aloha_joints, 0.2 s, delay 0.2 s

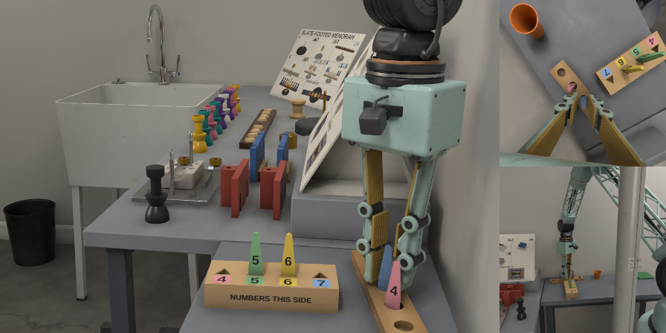R joints -25 46 101 0 33 -26, 749 331 49, 0 0 -100, -78 63 0, 26. Torso joints 164. Camera 664 -353 375, -13 95 -28, 99 14 1
[-0.432, 0.796, 1.762, 0.000, 0.585, -0.460, 0.15, 0.164]

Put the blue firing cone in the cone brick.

[-0.432, 0.796, 1.763, 0.000, 0.584, -0.460, 0.00, 0.164]
